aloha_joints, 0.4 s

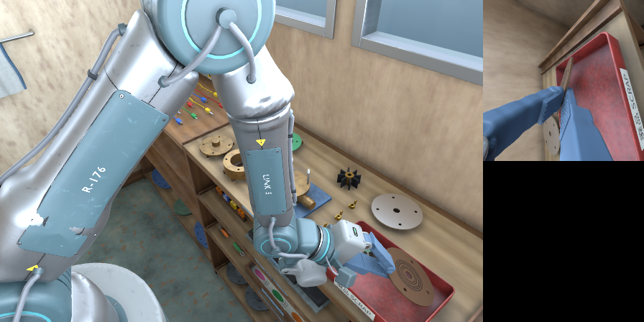R joints 13 41 135 26 -54 -91, 555 -210 98, 67 -52 -53, -40 34 -85, 2. Torso joints 234. Base. Camera 162 -356 676, 41 65 -64, 80 -59 -8
[0.222, 0.714, 2.351, 0.456, -0.950, -1.585, 0.02, 0.234, 0.000, 0.000, 0.000]

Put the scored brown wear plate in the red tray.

[0.236, 0.761, 2.325, 0.463, -0.944, -1.593, 0.22, 0.234, 0.000, 0.000, 0.000]
